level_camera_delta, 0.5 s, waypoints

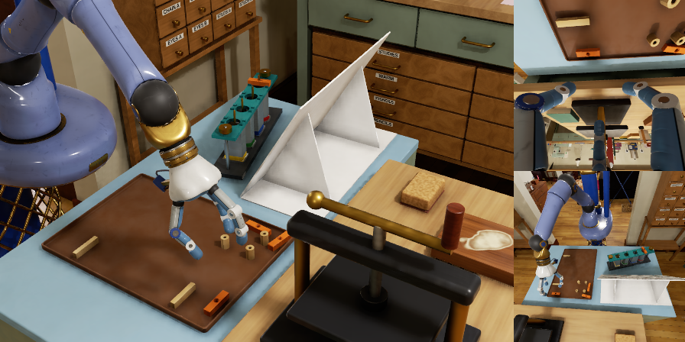R -84 714 855, 38 88 -29, 88 -24 41, 78, tips 0 -47 147, 41 23 147, -41 23 146. Base. Camera 1660, -2 56 83, 100 3 0

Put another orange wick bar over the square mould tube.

R499584473498493498501t500500500i500500500m500500500 B500500500
